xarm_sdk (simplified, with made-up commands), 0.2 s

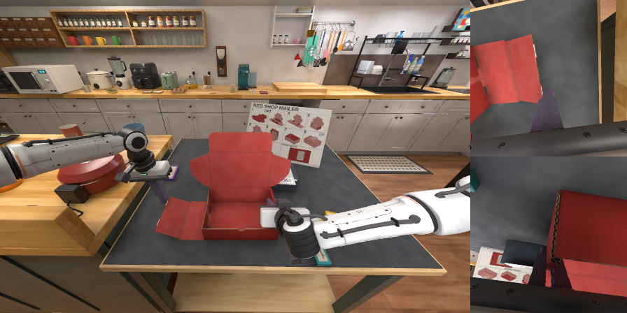R 542 -136 50, 82 -1 -58, 0 100 0, 9. L 557 267 48, 3 -9 -100, 0 100 -9, 0. Base. Head 0 34. Camera 158 0 518, 83 0 -56, 0 -100 0
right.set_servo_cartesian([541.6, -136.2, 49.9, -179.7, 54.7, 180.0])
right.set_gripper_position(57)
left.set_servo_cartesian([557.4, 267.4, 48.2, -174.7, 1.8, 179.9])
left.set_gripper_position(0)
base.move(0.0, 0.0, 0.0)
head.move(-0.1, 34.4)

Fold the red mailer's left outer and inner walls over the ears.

right.set_servo_cartesian([541.0, -136.2, 46.1, -179.7, 53.8, 180.2])
right.set_gripper_position(0)
left.set_servo_cartesian([557.4, 248.3, 74.9, -167.1, 6.2, 181.2])
left.set_gripper_position(3)
base.move(0.0, -0.1, 0.0)
